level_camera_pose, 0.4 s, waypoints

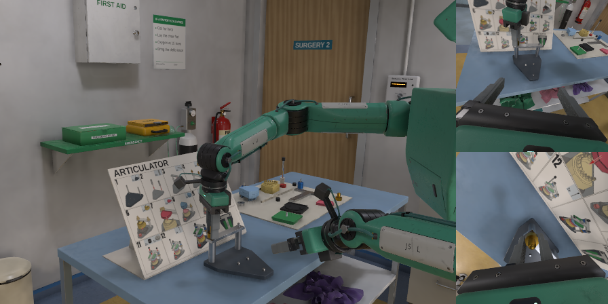R -31 441 1035, -1 100 1, -35 -1 94, 25. L 168 385 849, -42 50 76, 88 1 48, 110. Base. Camera 540, 1 21 98, 100 -3 0
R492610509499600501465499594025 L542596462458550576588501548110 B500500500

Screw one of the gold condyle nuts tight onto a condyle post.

R492610509499600501492499600000
